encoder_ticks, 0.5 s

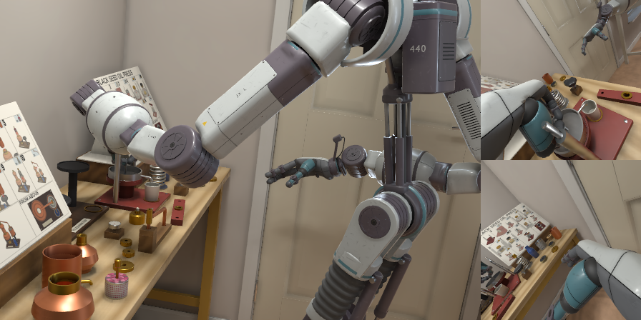R joints -27 13 4 123 56 -30 33, 390 -166 68, 37 83 -42, 87 -46 -16, 119, tips 21 -14 152, 30 130 154, 6 130 154. L joints 38 30 -19 80 77 -85 -72, 676 238 106, 3 -12 -99, -9 99 -12, 0, tips 24 -44 133, 27 -67 136, 9 -55 79. Torso joints 555. Base. Camera -663 1419 634, 59 -76 -26, -77 -63 11
1740,2194,2097,3444,2680,1709,2429,119,21,-14,152,30,130,154,6,130,154,2483,2391,1836,2957,2924,1077,1223,0,24,-44,133,27,-67,136,9,-55,79,555,0,0,2048

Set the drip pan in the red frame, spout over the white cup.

1740,2194,2097,3444,2680,1710,2429,119,21,-14,152,30,130,154,6,130,155,2482,2390,1836,2954,2925,1078,1220,0,24,-43,133,27,-68,136,9,-55,79,555,0,0,2048
